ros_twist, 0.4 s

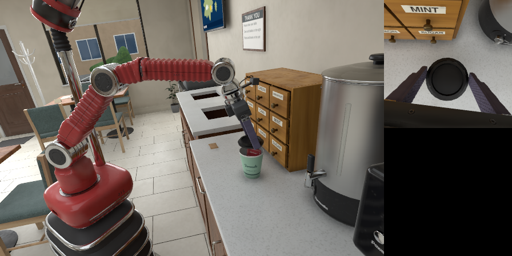R 710 362 1025, 25 20 -95, 61 -79 -1, 92. Camera 1002 -339 1392, -58 72 -37, 80 58 -13

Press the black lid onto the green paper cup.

twist: {linear: {x: 0.005, y: -0.005, z: -0.061}, angular: {x: 0.00, y: -0.02, z: 0.00}}
gripper: {position: 0.080}
